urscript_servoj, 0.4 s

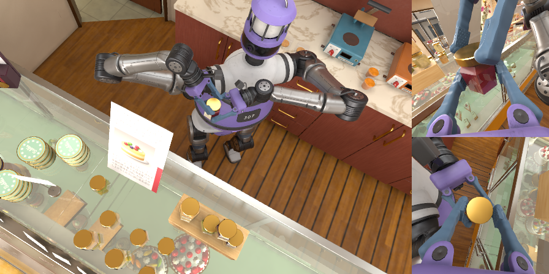R joints 28 113 38 126 -30 82 8, 229 -237 1385, 42 48 -77, 76 -65 0, 49. L joints 116 2 -83 122 -152 36 -87, 231 -240 1334, 12 -99 -10, -99 -12 0, 55. Torso joints 299. Camera 663 -476 2248, -34 19 -92, 27 96 10
servoj([0.4967, 1.9639, 0.6709, 2.1932, -0.5181, 1.4308, 0.1444]) # right
rq_move(129) # right
servoj([2.0215, 0.0390, -1.4399, 2.1210, -2.6602, 0.6355, -1.5178]) # left
rq_move(116) # left
set_torso([0.299])

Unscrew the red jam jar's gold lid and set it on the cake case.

servoj([0.2996, 1.9226, 0.7227, 2.0977, -0.3588, 1.4887, -0.3268]) # right
rq_move(153) # right
servoj([2.0173, 0.0430, -1.4428, 2.1180, -2.6634, 0.6153, -1.5236]) # left
rq_move(141) # left
